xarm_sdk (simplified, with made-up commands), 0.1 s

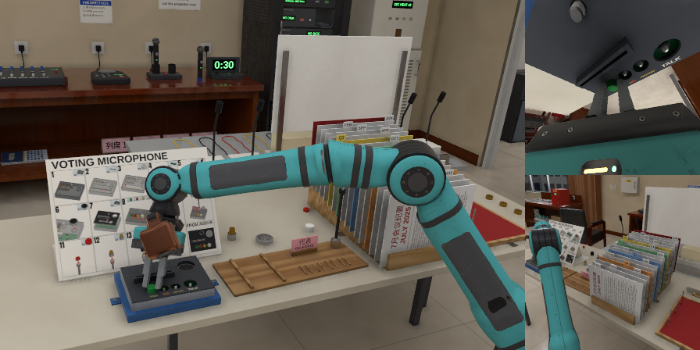R 145 914 61, -42 12 -90, -19 -98 -4, 18. Base. Camera -878 801 737, 92 -11 -37, -9 -99 7
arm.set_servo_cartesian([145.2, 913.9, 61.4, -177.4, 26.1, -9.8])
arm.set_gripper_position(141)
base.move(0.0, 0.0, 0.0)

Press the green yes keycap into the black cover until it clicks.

arm.set_servo_cartesian([144.2, 913.8, 61.7, -177.5, 26.1, -9.8])
arm.set_gripper_position(257)
base.move(-0.1, 0.2, 0.0)
